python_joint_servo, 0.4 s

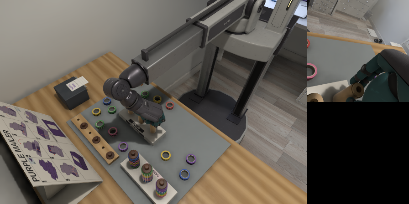R joints 6 88 274 28 -113 -128, 718 -4 111, 0 0 -100, -60 80 0, 21, tips 15 29 122, 24 64 123, 7 65 123, -9 31 78, -18 32 70. Torso joints 701. Base. Camera 1087 303 805, -49 -41 -77, -62 78 -1
arm.servo_j([0.112, 1.531, 0.274, 0.492, -1.966, -2.236])
arm.gripper.move(0.021)
arm.move_thumb(0.015, 0.029, 0.122)
arm.move_index(0.024, 0.064, 0.123)
arm.move_middle(0.007, 0.065, 0.123)
arm.move_ring(-0.009, 0.031, 0.078)
arm.move_little(-0.018, 0.032, 0.070)
torso.move(0.701)
base.move(0.000, 0.000, 0.000)

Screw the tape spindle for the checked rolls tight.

arm.servo_j([0.142, 1.529, 0.250, 0.574, -1.838, -2.013])
arm.gripper.move(0.004)
arm.move_thumb(0.016, 0.037, 0.119)
arm.move_index(0.023, 0.059, 0.122)
arm.move_middle(0.007, 0.061, 0.121)
arm.move_ring(-0.009, 0.030, 0.074)
arm.move_little(-0.016, 0.031, 0.066)
